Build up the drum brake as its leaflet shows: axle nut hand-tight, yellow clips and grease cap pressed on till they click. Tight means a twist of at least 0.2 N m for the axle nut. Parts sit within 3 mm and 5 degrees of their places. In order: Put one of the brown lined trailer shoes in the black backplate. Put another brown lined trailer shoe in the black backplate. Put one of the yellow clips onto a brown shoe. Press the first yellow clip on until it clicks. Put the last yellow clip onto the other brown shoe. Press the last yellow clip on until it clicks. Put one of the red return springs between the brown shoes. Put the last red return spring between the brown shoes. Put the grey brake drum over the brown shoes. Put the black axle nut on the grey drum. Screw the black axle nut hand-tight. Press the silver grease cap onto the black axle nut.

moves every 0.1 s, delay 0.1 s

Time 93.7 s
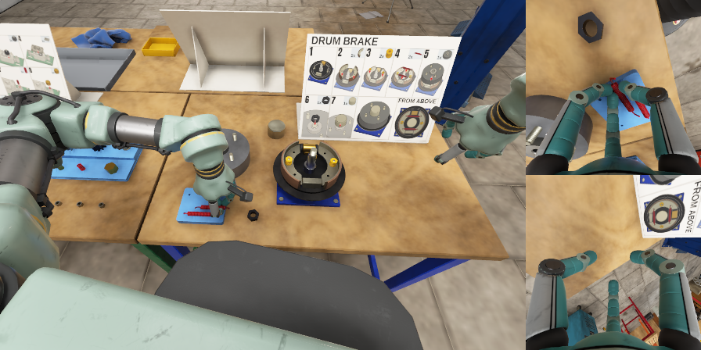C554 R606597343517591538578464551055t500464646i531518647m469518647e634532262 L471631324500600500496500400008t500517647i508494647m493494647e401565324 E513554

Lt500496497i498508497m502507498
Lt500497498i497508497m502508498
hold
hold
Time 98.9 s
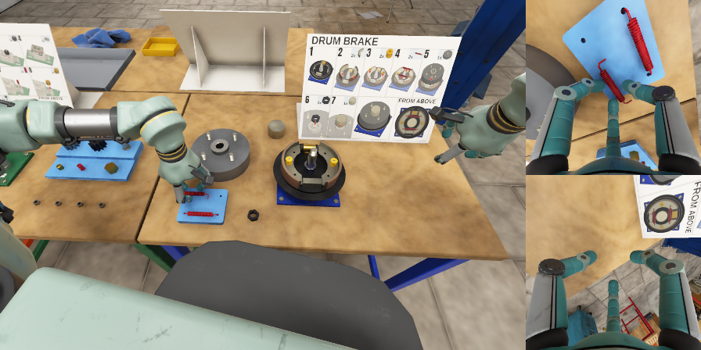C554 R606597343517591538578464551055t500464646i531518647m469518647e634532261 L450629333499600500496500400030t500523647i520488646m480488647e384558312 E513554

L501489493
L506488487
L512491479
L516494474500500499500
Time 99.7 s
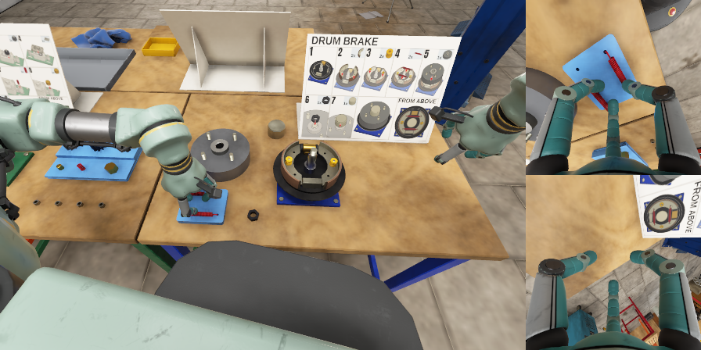C554 R606597343517591538578464551055t500464646i531518647m469518647e634532262 L457625322500600501496501400030t500523647i520488646m480488647e387558316 E513554

hold
hold
hold
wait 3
L500507498
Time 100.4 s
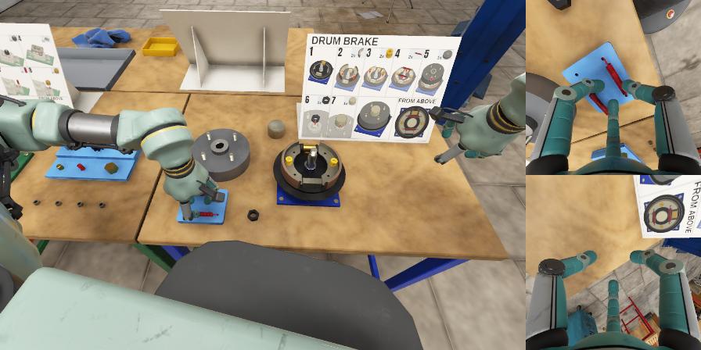C554 R606597343517591538578464551055t500464646i531518647m469518647e634532262 L458624321500600500496500400030t500523647i520488646m480488647e388559316 E513554

L500515498500499500500
L500518498
L500515499
hold
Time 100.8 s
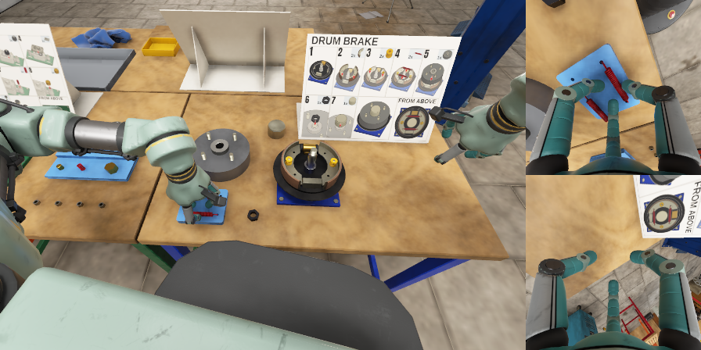C554 R606597343517591538578464551055t500464646i531518647m469518647e634532261 L458630320500600500497500400030t500523647i520488646m480488647e388562316 E513554

L500504498500500500500
L500500498
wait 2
Lt500496500i497502500m503502500
Lm504503500
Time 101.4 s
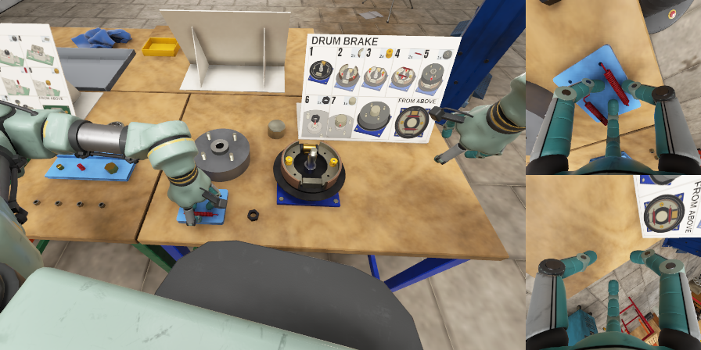C554 R606597343517591538578464551055t500464646i531518647m469518647e634532262 L458631320500600500497500400029t500522646i519488646m480488646e388562316 E513554

Lt500495500i496502500
Lt500495500i496502500m504503500
Lt500495500i496502500m504502500
Lt500495500i496503500m504502500
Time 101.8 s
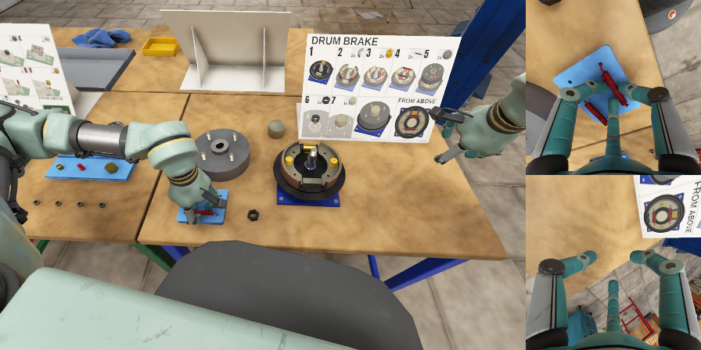C554 R606597343517591538578464551055t500464646i531518647m469518647e634532262 L458631320500600500497500400018t500516647i515491646m485491647e388562316 E513554

Lt500501500i496503500m504503500
Li496503500m504503500
Li495503500m505504500
Li495503500m505503500
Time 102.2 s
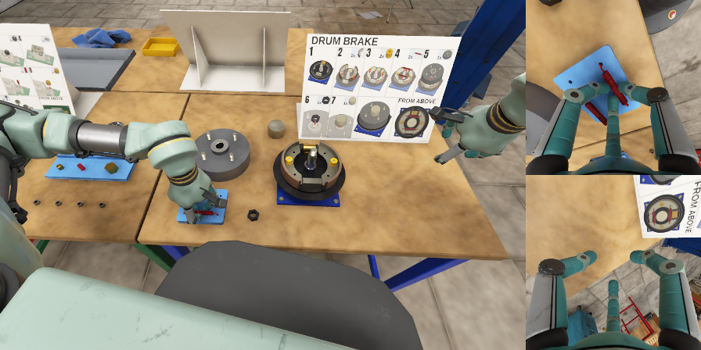C554 R606597343517591538578464551055t500464646i531518647m469518647e634532262 L458631320500600500497500400013t500518647i511493647m489493647e388562316 E513554

Li495503500m505503500
L499501498i495504499m505503499
Li495504499m505504499
Lt500494498i495504497m505504497
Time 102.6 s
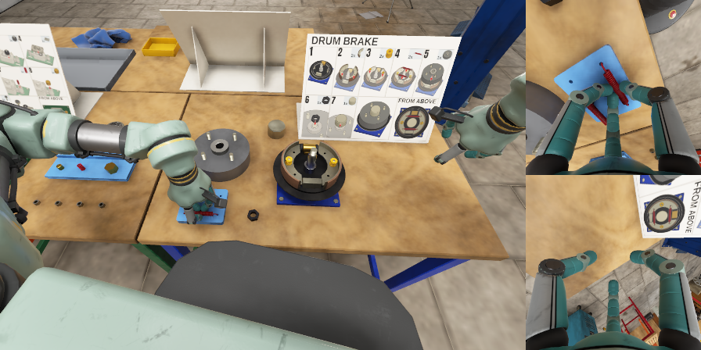C554 R606597343517591538578464551055t500464646i531518647m469518647e634532262 L458631321500600500497500400008t500519647i507495647m493495647e388562316 E513554

Lt500490496i490506493m510506493
Lt500487494i487508490m513508490
hold
Lt500487495m513508492
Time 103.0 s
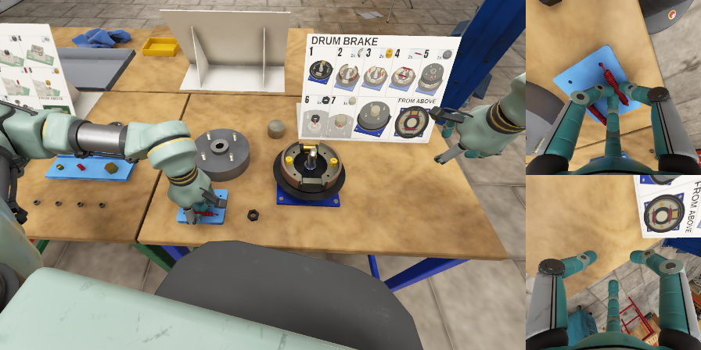C554 R606597343517591538578464551055t500464646i531518647m469518647e634532262 L458631320500600500497500400005t500517647i506496646m494496646e388562316 E513554

Lt500488495
hold
hold
L499497499
L499494499
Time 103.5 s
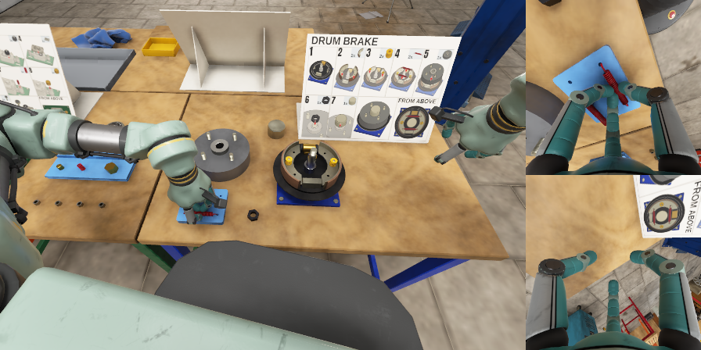C554 R606597343517591538578464551055t500464646i531518647m469518647e634532262 L458631320500600500497500400005t500517647i506496646m494495646e388562316 E513554

L499493499
hold
L500497499
hold
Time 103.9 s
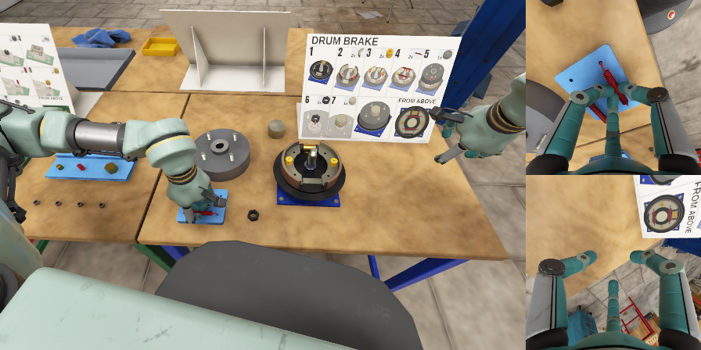C554 R606597343517591538578464551055t500464646i531518647m469518647e634532261 L458629320500600500497500400005t500517647i506496646m494495646e388561316 E513554

hold
L500493499
L500486499
L500479499
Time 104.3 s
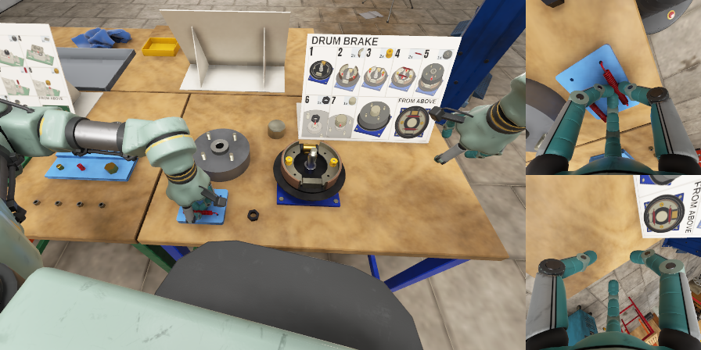C554 R606597343517591538578464551055t500464646i531518647m469518647e634532261 L458627320500600500497500400005t500517647i506496646m494495646e388560316 E513554

L503477500499500500500
L517475502498500500500
L533474503496500500500
L549476505495500501500
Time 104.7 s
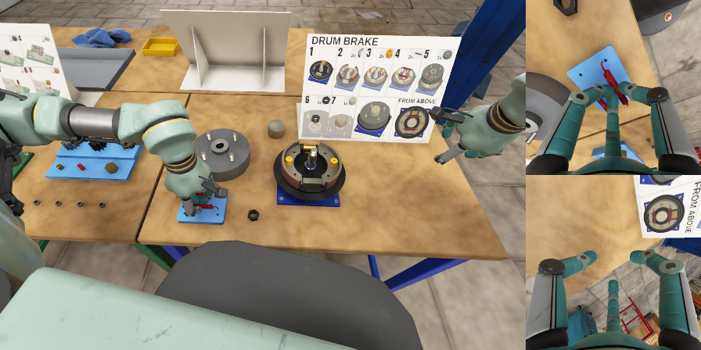C554 R606597343517591538578464551055t500464646i531518647m469518647e634532262 L463619321500600498497498400005t500517647i506496646m494495646e393557320 E513554

L558479506494500501500
L562481506494500501500e563501532
L563482506494500500500e564500527
L562482505494500499500
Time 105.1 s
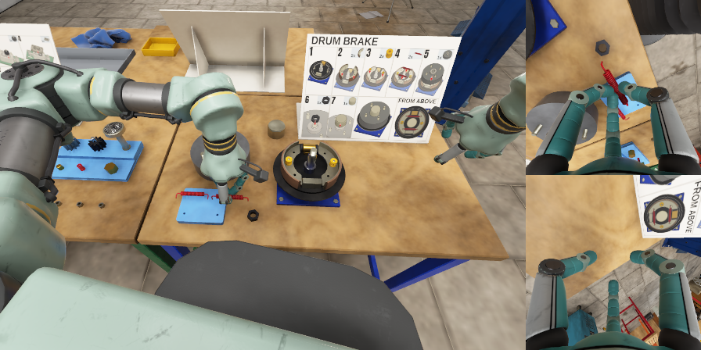C554 R606597343517591538578464551055t500464646i531518647m469518647e634532261 L484613323499600490497490401005t500517647i506496646m494495646e414556332 E513554

L562483505494500499500
L562482506495500500500
L562482507495501500500
L562483508495501500500
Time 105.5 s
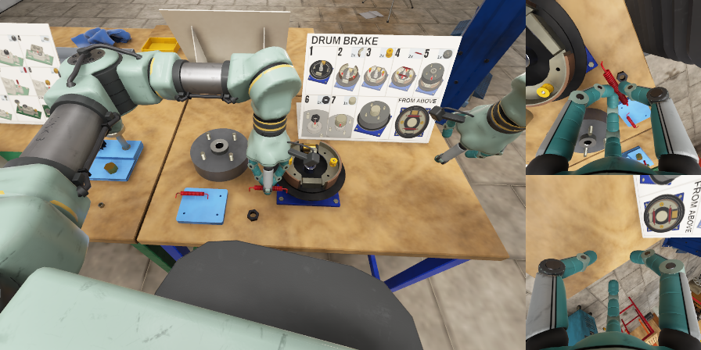C554 R606596342517591538578464551055t500464646i531518647m469518647e634532261 L506606326499599483497483401005t500517647i506496646m494495646e437552338 E513554

L559486511494500499500e559494501
L549494521494500499500e551498498
L536504531494500499500
L521512536496500500500
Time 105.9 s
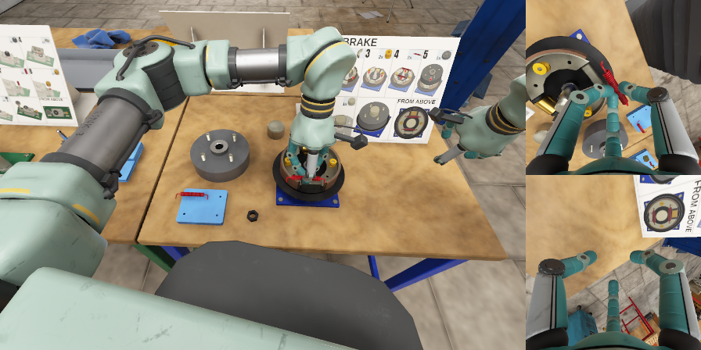C554 R606598343517591538578464550055t500464646i531518647m469518647e633532262 L525605332499597475496475403005t500517647i506496646m494495646e455551338 E513554

L511515533497500500500
L504515522
L501514510
L500509502
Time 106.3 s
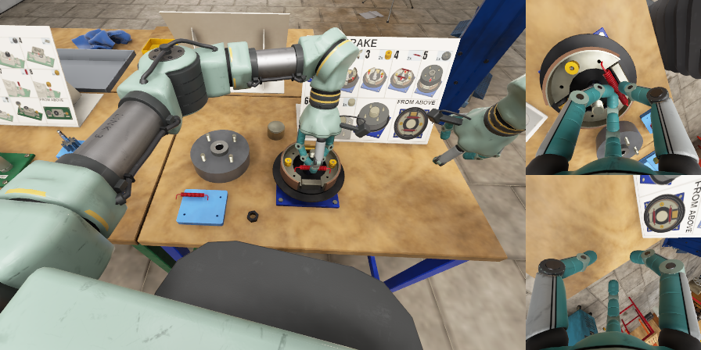C554 R606598342517591538578464551055t500464646i531518647m469518647e634532261 L528611341498596472496472404005t500517647i506496646m494495646e461553336 E513554

hold
L499499499
hold
L498499499
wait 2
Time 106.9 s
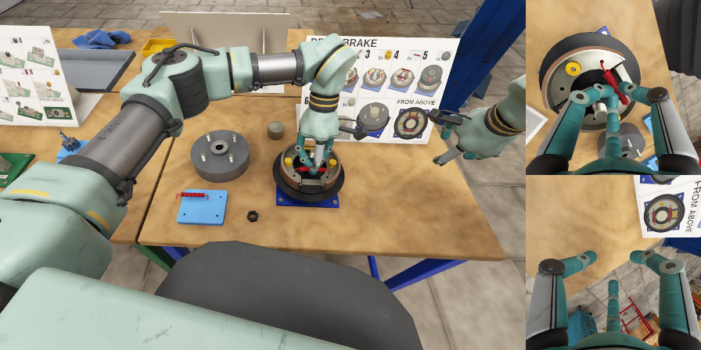C554 R606598342517591538578464551055t500464646i531518647m469518647e634532261 L528612342499596473496473404005t500517647i506496646m494495646e461553337 E513554

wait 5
L498498499
hold
hold
Re499504501 L498502499499499499500
L497506499
L497508499498499499500
L498506499
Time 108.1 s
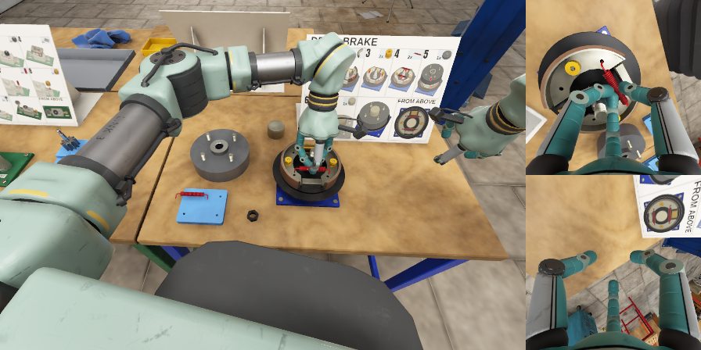C554 R606596342517591538578464551055t500464646i531518647m469518647e634531261 L528612342500596472497472404005t500517647i506496646m494495646e461554337 E513554

L498505498500499500500
L498506497500498500500
L498505498500495500500
L498503499500494500500
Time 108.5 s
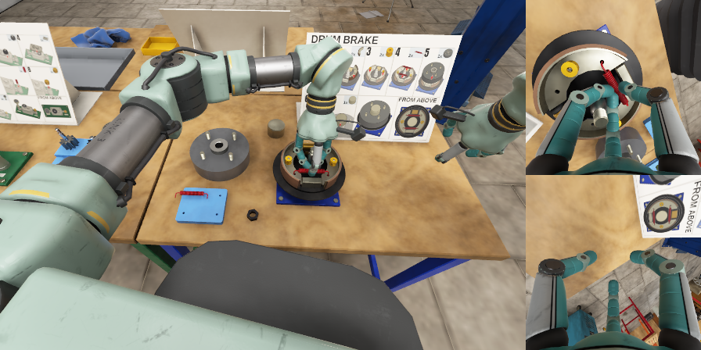C554 R606596342517591538578464551055t500464646i531518647m469518647e634531261 L528614341500596471498471404005t500517647i506496646m494495646e460556337 E513554

L498501499500495500500
hold
Li487508492
hold
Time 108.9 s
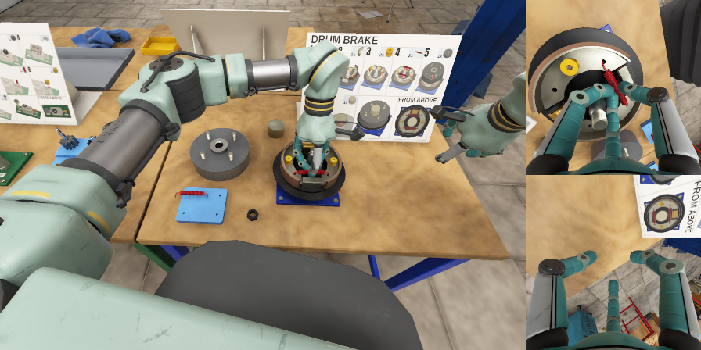C554 R606596342517591538578464551055t500464646i531518647m469518647e634531261 L528615341502596471503471404005t500517647i506496646m495495646e459556337 E513554

hold
Lt500494497i493504496m506504496
L498500499501499500500t500501500i500500499m501500500
Lt500502500i501499500m499499500
Lt500502500i502499500m498499500
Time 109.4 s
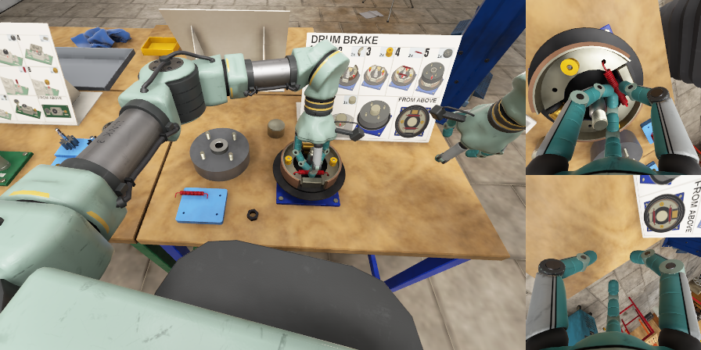C554 R606596342517591538578464551055t500464646i531518647m469518647e634531261 L528615342502596471504471404007t500519647i507495646m494495646e459556337 E513554

L499499499t500503500i503498500m496498500
L499498499t500507500i510494500m488494500
L499497499500497501500t500511500i513493500m485493500
L499496500500493502500t500507499m488495500
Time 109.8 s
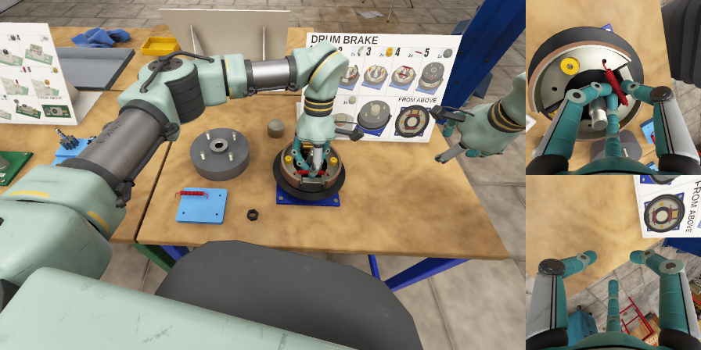C554 R606596342517591538578464551055t500464646i531518647m469518647e634531261 L528615342502596471504471404021t500524647i513492646m487491646e459556337 E513554

L499497500500487503500t500500499
L499498501500483505500t500496500
L498499500500484505500
L499499500500487504500
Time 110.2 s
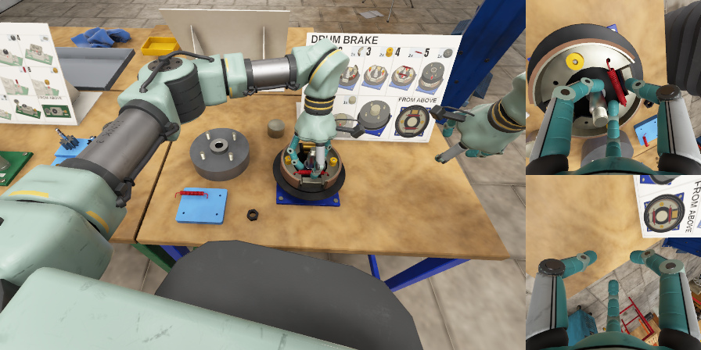C554 R606596342517591538578464551055t500464646i531518647m469518647e634531261 L528614342502596471521472406035t500526646i522489646m478487646e459556337 E513554

L498499500500492502500
Li499497500
hold
Li498496501
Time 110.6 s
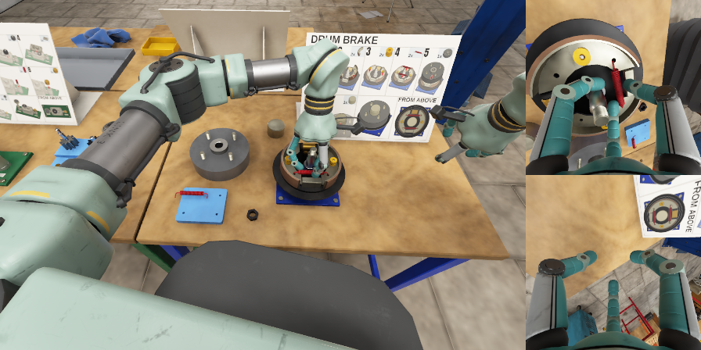C554 R606596343517591538578464551055t500464646i531518647m469518647e633531261 L528614342502596471530472409035t500525647i523490647m478487646e459557337 E513554

Li498495501
hold
Li497494500
hold
Li497493500
hold
Li497493500
Li496492500
hold
Lm503502501
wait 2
Lm503502501
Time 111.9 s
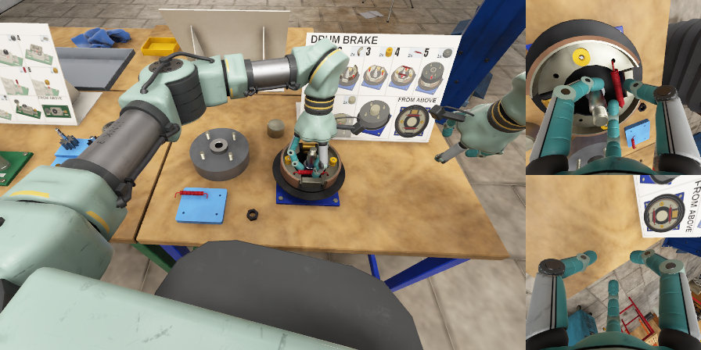C554 R606596343517591538578464551055t500464646i531518647m469518647e633531262 L528614342502596471530472409033t500525647i523489647m480489647e459557337 E513554

Lm504502500
Lm504502500
Lm504503499
Lm503502499
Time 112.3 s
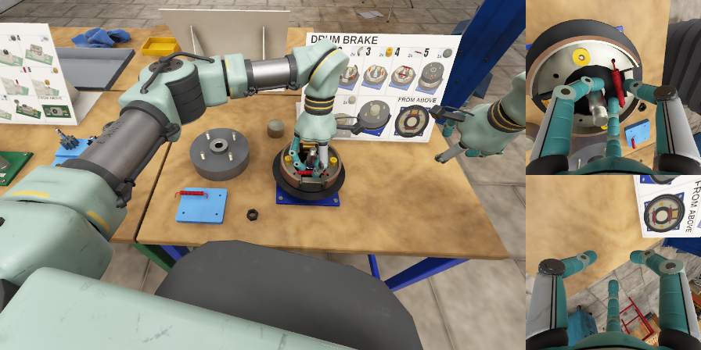C554 R606596343517591538578464551055t500464646i531518647m469518647e633531262 L528614342502596471530472409030t500525647i523489647m484491648e459557337 E513554

hold
hold
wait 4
L498495501t500498500i497500500m494496500
L498491501500501500500i496499500
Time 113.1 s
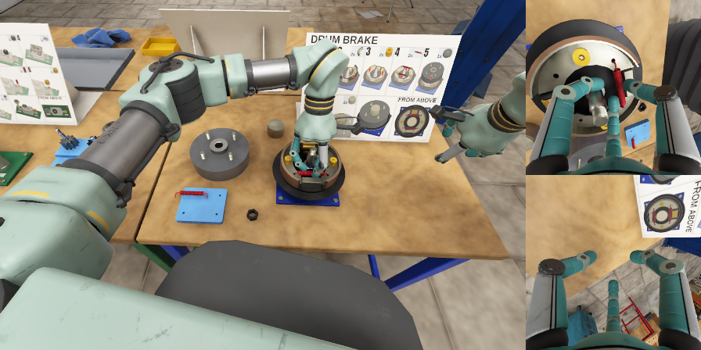C554 R606596343517591538578464551055t500464646i531518647m469518647e633531262 L528614342502596471530472409028t500525647i523489647m486492647e459557337 E513554

L499490501499506499500t500498500i496499499
L500492500497512497500i496499499
L501495499497516497500
L502496498497516496500i496499499
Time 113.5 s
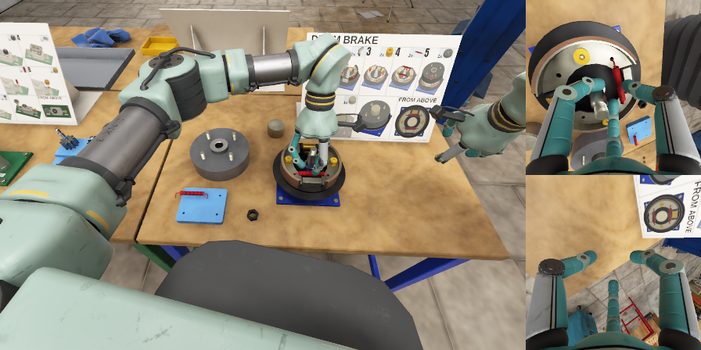C554 R606596342517591538578464551055t500464646i531518647m469518647e634531261 L528612342501595469521469407030t500523647i520489647m480489647e461554337 E513554

L502497498497514497500
L501497498497511498500i501500500
hold
L499498498500503499500
